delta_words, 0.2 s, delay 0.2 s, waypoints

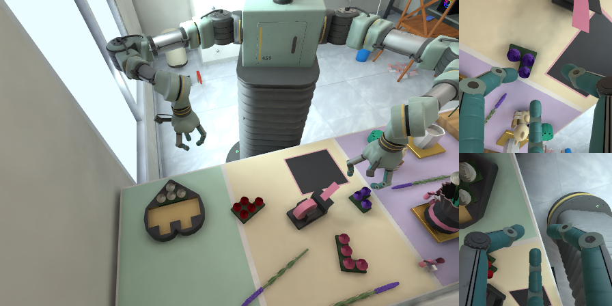R -177 637 558, 0 100 -1, 53 1 85, 34, tips 0 -25 147, 22 13 146, -22 12 146. L 394 639 396, 0 100 0, -98 0 22, 61, tips 0 46 147, 30 -17 147, -30 -17 147. Base. Camera 791, -5 78 62, 100 6 0

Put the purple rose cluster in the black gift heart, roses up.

R right 2 down 5 away 8 tipaway 0 open 1t500500500i500500500m500500500 L right 37 down 51 away 7 ccw 1 close 25t500484500i490505500m510505500
